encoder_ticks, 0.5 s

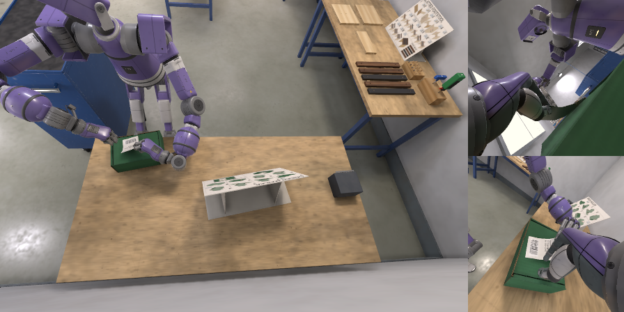R joints 115 50 -107 116 103 -39 -32, 407 -52 136, 0 5 -100, 4 100 5, 9, tips 15 30 124, 15 64 125, 6 44 74, -10 40 66. L joints 60 28 -40 62 143 -97 -114, 433 61 127, -17 -89 -42, 36 34 -87, 0, tips 15 -42 123, 17 -50 125, 6 -45 63, -10 -43 56. Torso joints 445. Base. Camera 934 433 1039, -44 9 -89, 4 100 8
3356,2612,831,3371,3222,1608,1687,9,15,30,124,15,64,125,6,44,74,-10,40,66,2729,2371,1592,2751,3673,948,748,0,15,-42,123,17,-50,125,6,-45,63,-10,-43,56,445,0,0,2048

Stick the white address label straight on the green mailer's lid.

3367,2583,805,3385,3185,1638,1744,9,15,30,124,14,65,126,6,44,74,-10,40,66,2746,2358,1585,2714,3669,919,743,0,25,-75,103,24,-20,108,6,-45,63,-10,-43,55,446,0,0,2048
